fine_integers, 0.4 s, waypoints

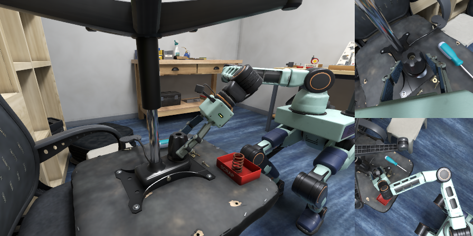R 703 -32 628, 65 -25 -72, -35 -94 1, 77. Base. Camera 942 390 886, -45 -83 -33, -88 47 0
70331,-3208,62771,27428,-4886,10997,7708,0,0,0

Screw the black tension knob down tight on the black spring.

70352,-3617,62700,29921,2795,10682,7708,43,-16,-4
